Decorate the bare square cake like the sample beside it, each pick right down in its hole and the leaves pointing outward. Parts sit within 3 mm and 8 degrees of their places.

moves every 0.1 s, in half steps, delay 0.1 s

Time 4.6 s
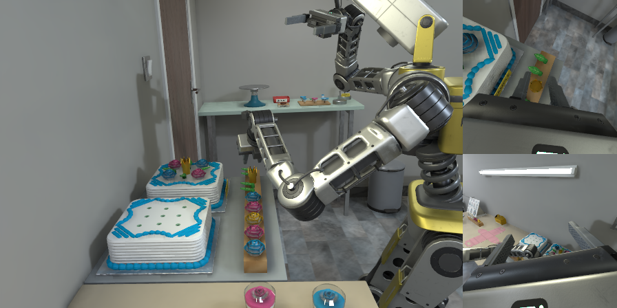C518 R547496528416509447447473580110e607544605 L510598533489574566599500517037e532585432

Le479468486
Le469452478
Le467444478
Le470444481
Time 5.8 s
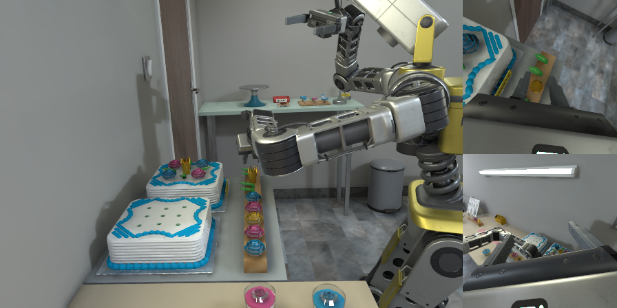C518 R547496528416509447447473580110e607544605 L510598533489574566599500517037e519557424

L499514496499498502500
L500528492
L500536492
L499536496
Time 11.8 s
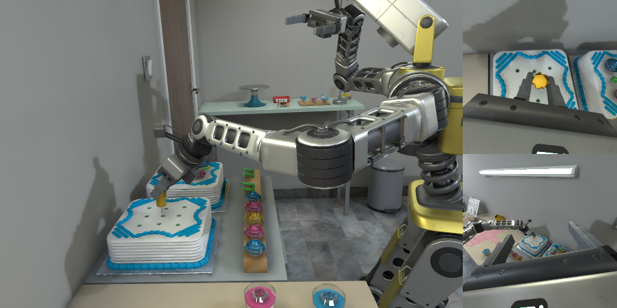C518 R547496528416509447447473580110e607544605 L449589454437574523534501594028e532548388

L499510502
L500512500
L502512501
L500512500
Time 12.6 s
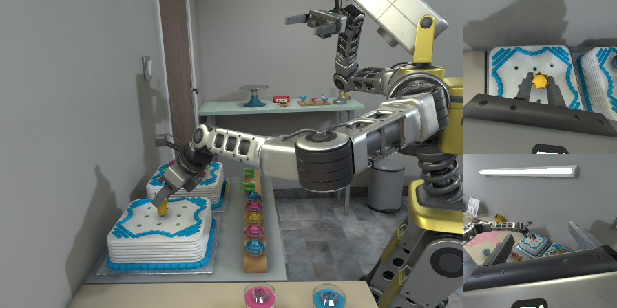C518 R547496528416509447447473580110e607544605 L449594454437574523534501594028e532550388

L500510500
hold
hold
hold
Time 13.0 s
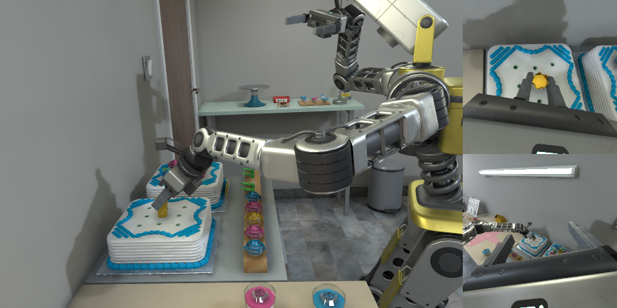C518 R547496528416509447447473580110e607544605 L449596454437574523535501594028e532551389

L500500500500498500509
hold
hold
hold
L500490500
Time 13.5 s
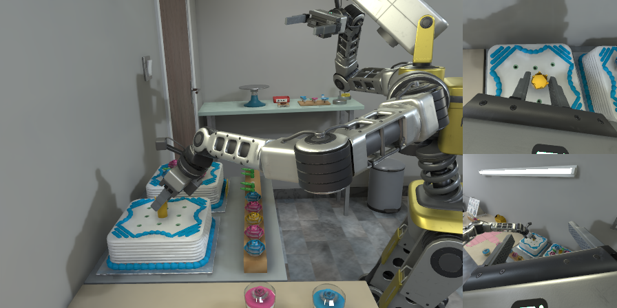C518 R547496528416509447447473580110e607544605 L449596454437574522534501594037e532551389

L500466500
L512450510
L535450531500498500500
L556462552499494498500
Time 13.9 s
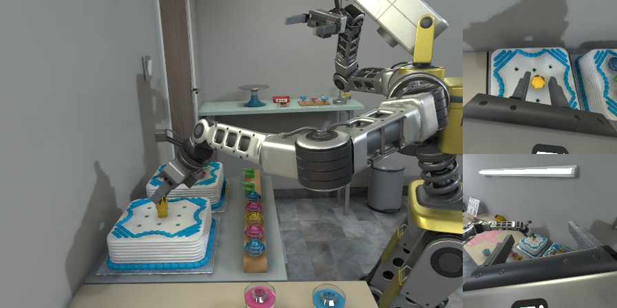C518 R547496528416509447447473580110e607544605 L450590455437574522534501594037e532549388

L568478568499492498500
L575492572501490498500e478496533
L577498573501488498500e473494542
L577498573499488498500e470504554
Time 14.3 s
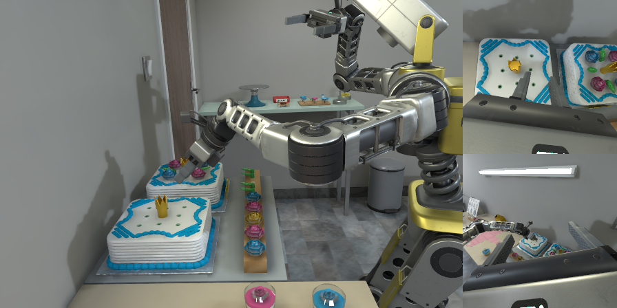C518 R547496528416509447447473580110e607544605 L466584470436575518527500596037e527547395

L576500575499488496500e468510566
L576502575501486496500e468506574
L579506573499486496500
L577512573499488498500
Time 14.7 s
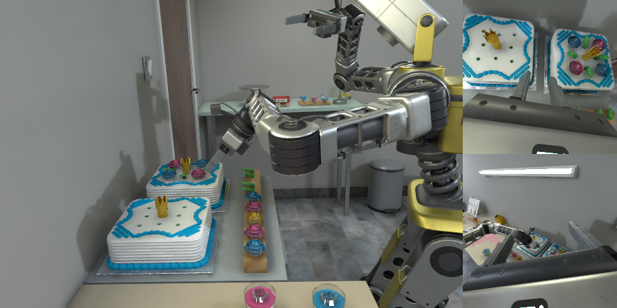C518 R547496528416509447447473580110e607544605 L481584485437576512519500598037e522549406

L575518572501488498500
L573532570501488496500e487508594
L569546564501490496500e491490587
L556558552499492498500e497494574
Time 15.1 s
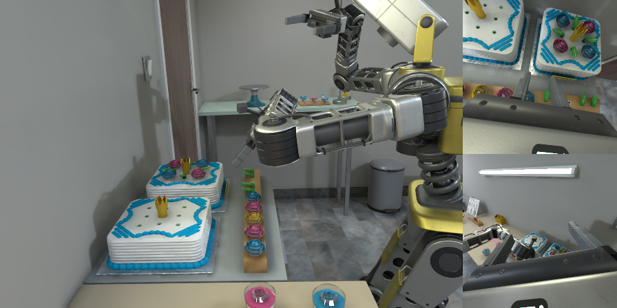C518 R547496528416509447447473580110e607544605 L498589500438578506509500600037e518551427

L536566534499494498500e503514553
L518564518501496498500
L507548506
L502528501
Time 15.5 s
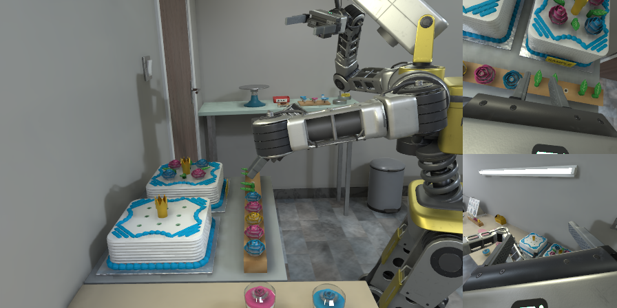C518 R547496528416509447447473580110e607544605 L507602508438579502504501600037e518553439

L501514498
L500506500
hold
hold
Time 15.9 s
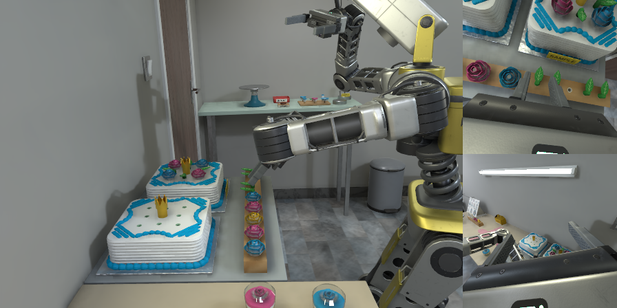C518 R547496528416509447447473580110e607544605 L507606508438579502504500600037e518556439

hold
L494508500500498500490
L487516500
L484520499
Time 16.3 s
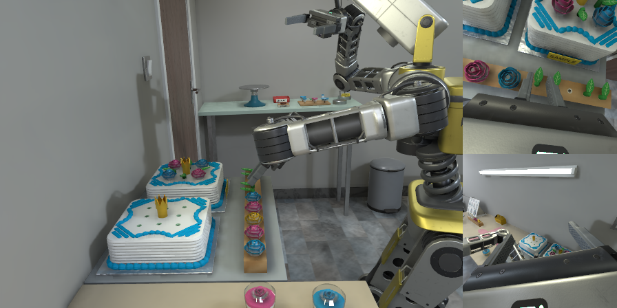C518 R547496528416509447447473580110e607544605 L506608508438579502503500600027e518556439

L484520499
L485518500
L489514501
L494508500
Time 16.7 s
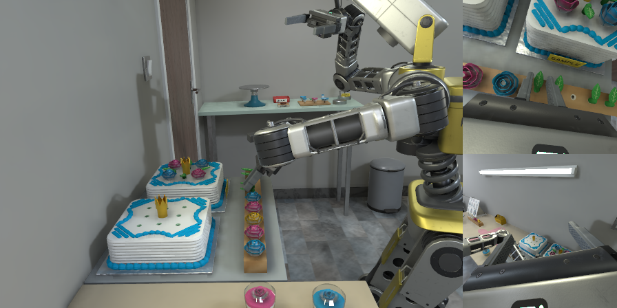C518 R547496528416509447447473580110e607544605 L503612508438579502503500600027e519558438

hold
hold
L500500500500500500497
hold
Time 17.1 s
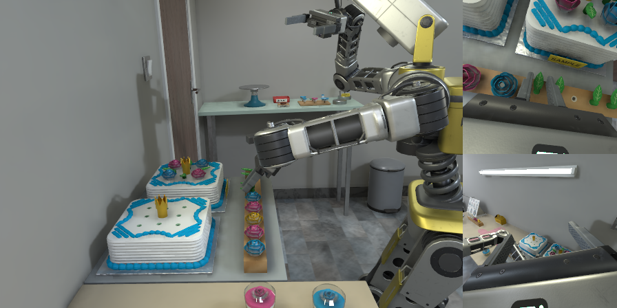C518 R547496528416509447447473580110e607544605 L502612509438579502503500600026e519558438

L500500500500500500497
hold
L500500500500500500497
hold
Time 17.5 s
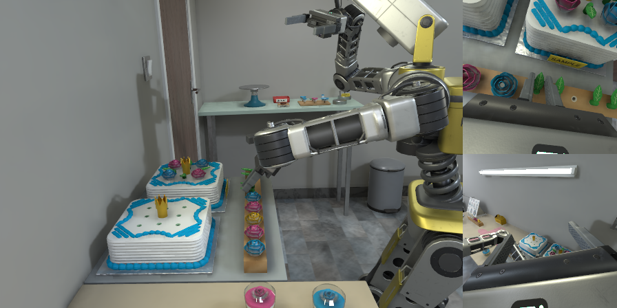C518 R547496528416509447447473580110e607544605 L502612509438579502503500600020e519558438

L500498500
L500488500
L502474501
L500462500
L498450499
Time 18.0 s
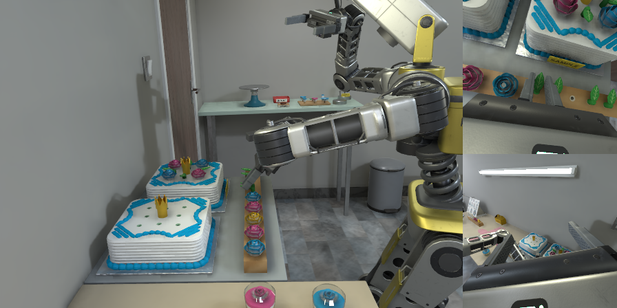C518 R547496528416509447447473580110e607544605 L503610509438579502503500600021e519557438

L495430496
L488412490
L470414474e493446469
L450428458499500502500e496452451
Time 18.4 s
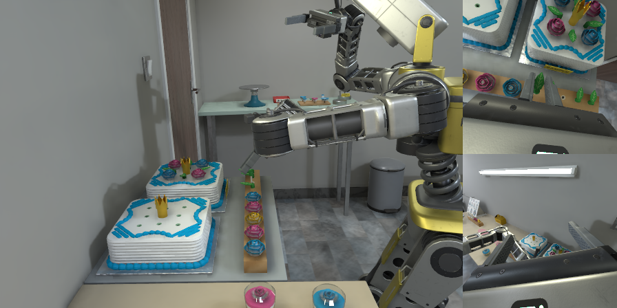C518 R547496528416509447447473580110e607544605 L501595508438579502503500600020e517550437

L431458444
L421486437499500502500
L415498433
L415500433501500502500
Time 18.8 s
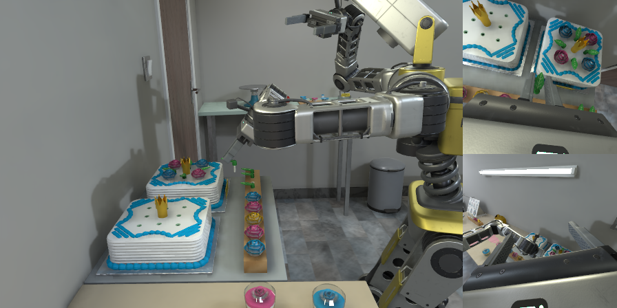C518 R547496528416509447447473580110e606544605 L487585496438578502503500600020e517543423

L417500434
L418500432499500502500
L418500432499500504500
L418500432e513492464
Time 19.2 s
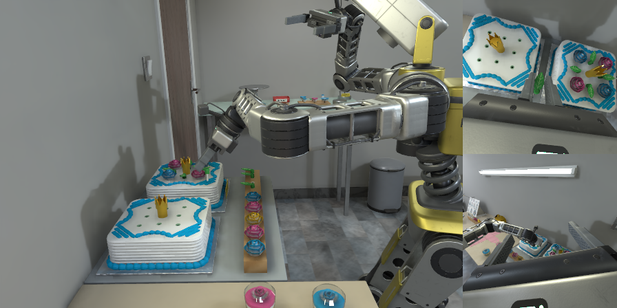C518 R547496528416509447447473580110e606544605 L469585482437577502504500600020e520544410

L417500434e510492472
L417500434
L417502434499500502500
L421504435
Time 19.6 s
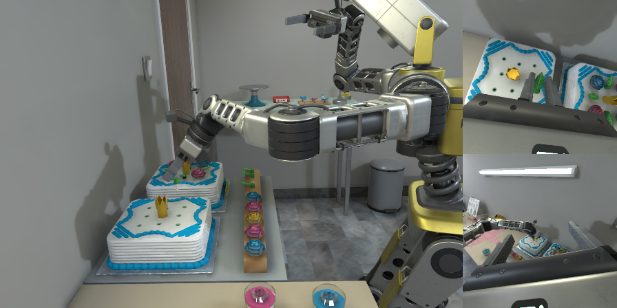C518 R547496528416509447447473580110e606545605 L450585467436577502503501600020e522543404

L435518445
L451530461501500502500
L473532479
L492528493
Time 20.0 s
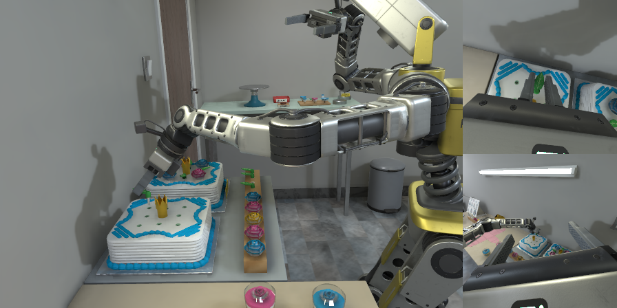C518 R547496528416509447447473580110e606544605 L435588455435576502504500600020e523545404

L500520500
L501510502
hold
hold
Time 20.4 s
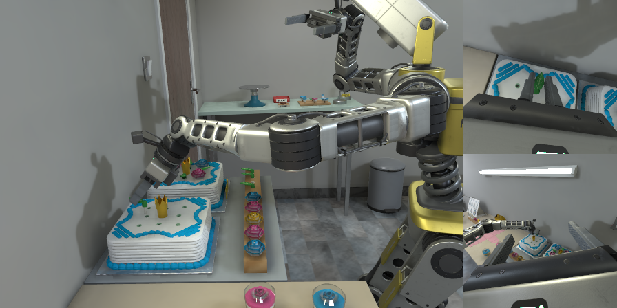C518 R547496528416509447447473580110e606544605 L434593454434575502504500600020e523547404

L500500500
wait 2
L500500500500494500500
L501500498498488499500
L501502498
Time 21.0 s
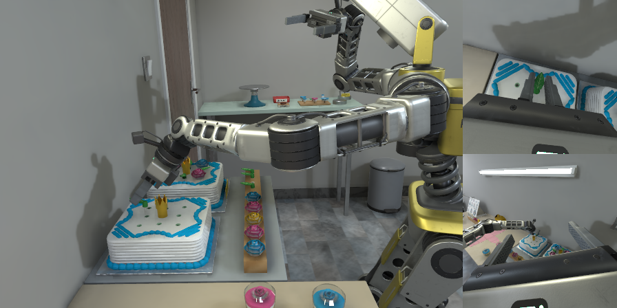C518 R547496528416509447447473580110e606544605 L434593454434576500501500600020e523547404

L500504500
L500508500
L500512500
L500512500
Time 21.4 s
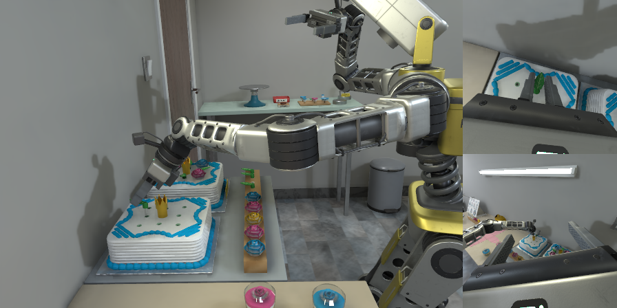C518 R547496528416509447447473580110e606544605 L434594454435576498498501600020e522547405

L500512500
L500512500
L500512500
L500510500
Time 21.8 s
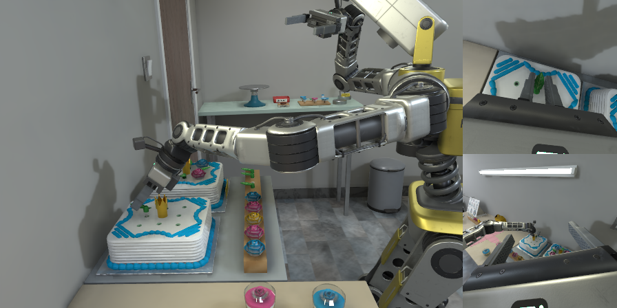C518 R547496528416509447447473580110e606544605 L434597454435576498498501600020e522548406

L500510500
L500512500
L500512500
L500508500
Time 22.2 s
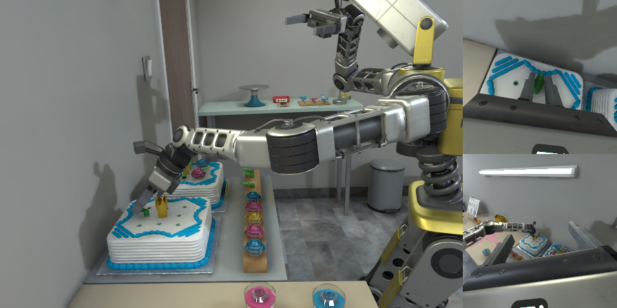C518 R547496528416509447447473580110e606544605 L434599454435576498498501600020e522549406

hold
hold
L502500501500500500507
hold
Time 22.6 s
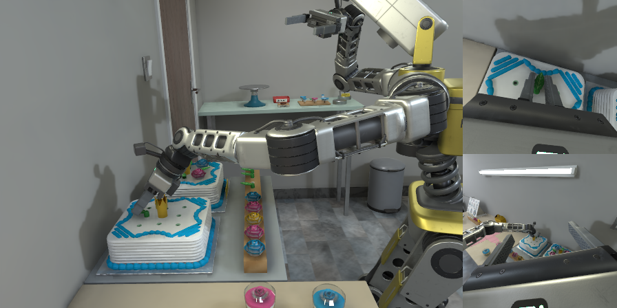C518 R547496528416509447447473580110e606544605 L434600454435576498498501600021e522550406

hold
L498492499
L498476499
L507456504501500498500
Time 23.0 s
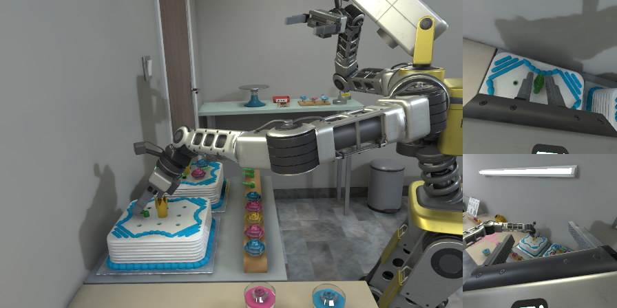C518 R547496528416509447447473580110e606544605 L434599454435576498498501600027e522550406

L517442513502500494500e499468498
L538446532501500490500
L563464556500500485500
L579482571499500481500
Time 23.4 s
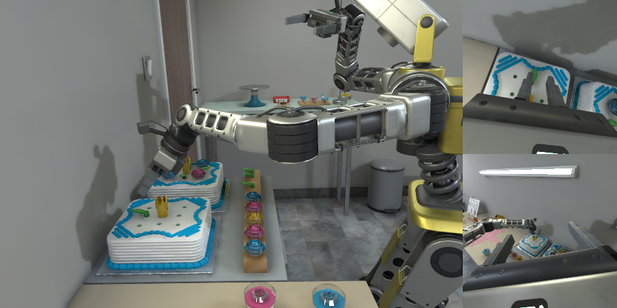C518 R547496528416509447447473580110e607544605 L441588459439579499499501600027e522544405

L584494575500502479500
L587500573500502477500
L585500573501502475500
L584500575502502473500
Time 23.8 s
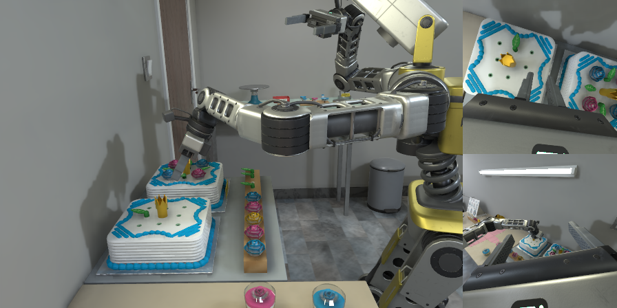C518 R547496528416509447447473580110e607544605 L459586475452588499500501600027e520542411

L586500575500502473500
L586500575500502473500
L587500573500502473500e490492555
L587502573500502473500
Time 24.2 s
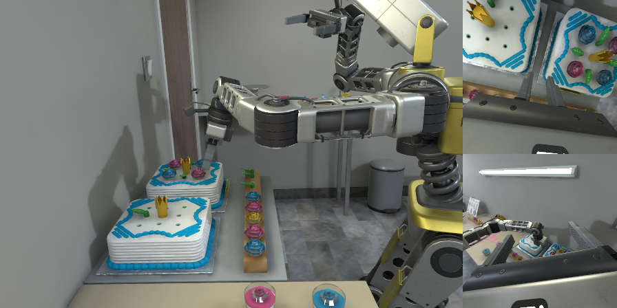C518 R547496528416509447447473580110e607544605 L479586492471596500501500600027e517542422

L584500575502502473500
L584502575502502473500
L585506573501502475500
L578526567500502479500
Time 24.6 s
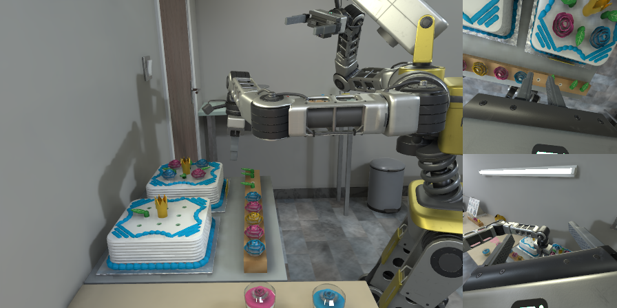C518 R547496528416509447447473580110e607544605 L498586508491600501503500600027e517541436

L567556555499502481500
L545574538499500483500
L523578519500500485500
L508564509
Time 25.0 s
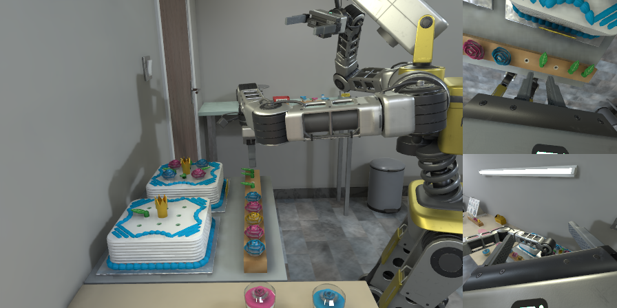C518 R547496528416509447447473580110e607544605 L510599518505600499504500600027e518548447

L501544502501502498500
L500526500
L500514500
hold
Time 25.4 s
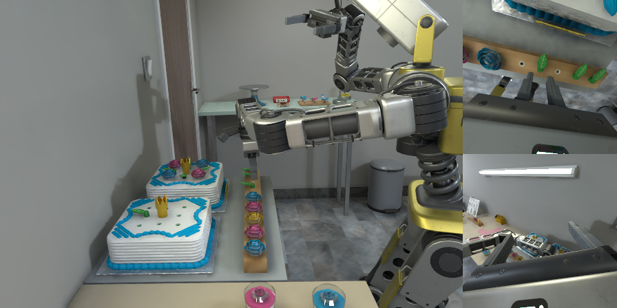C518 R547496528416509447447473580110e607544605 L511608519507600500504500600027e519553448

hold
L500500500
hold
L500502500500500500493
L498510499
L499518498500498500500
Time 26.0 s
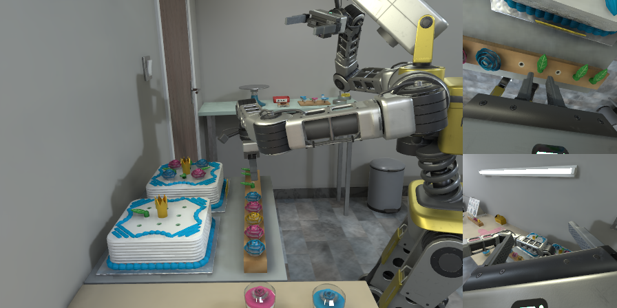C518 R547496528416509447447473580110e607544605 L511608519507600500504500600020e519554448

L501522498
L500522500
L499520502
L500516500
